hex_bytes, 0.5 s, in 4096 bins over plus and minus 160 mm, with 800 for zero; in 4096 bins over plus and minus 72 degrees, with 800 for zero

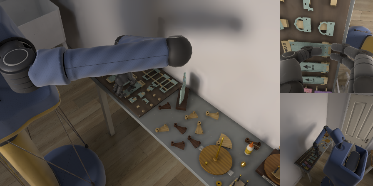R -147 1197 1059, 1 100 0, -75 1 -66, 22, tips 0 -23 158, 15 21 160, -15 22 160. Base. Camera 2033, -4 75 66, 100 5 0

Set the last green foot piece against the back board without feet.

C3C63B7998017FD80EDC6800800800800800800800800800800800801
